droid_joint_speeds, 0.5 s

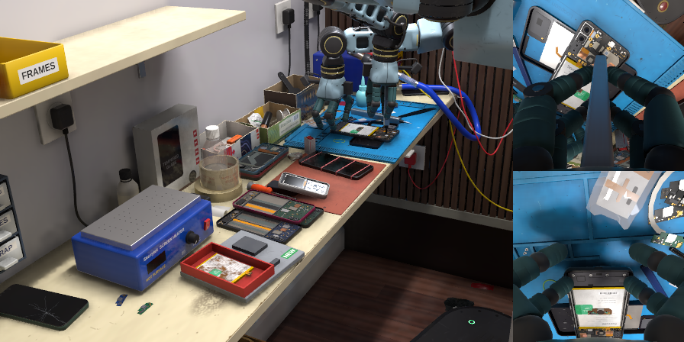R joints 47 -3 -54 56 34 -89 121, 510 -2 16, 0 0 -100, 23 -97 0, 53, tips 19 -35 117, 19 35 117, -19 33 116, -19 -33 116. L joints 93 7 -118 99 -97 65 -127, 381 -19 77, 8 4 -100, -75 66 -3, 7, tips 19 13 131, 19 -10 131, -19 -5 130, -19 5 130. Torso joints 690. Base. Camera -528 1255 645, 66 -62 -42, -70 -71 -5

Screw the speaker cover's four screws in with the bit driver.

[0.03, 0.03, -0.06, 0.04, 0.07, -0.01, 0.04, 0.44, 0.000, -0.005, 0.005, 0.000, 0.005, 0.004, 0.000, 0.014, 0.021, 0.000, -0.014, 0.020, 0.00, 0.00, 0.00, 0.00, 0.00, 0.00, 0.00, 1.00, 0.000, 0.000, 0.000, 0.000, 0.000, 0.000, 0.000, 0.000, 0.000, 0.000, 0.000, 0.000, 0.001, 0.000, 0.000, 0.000]
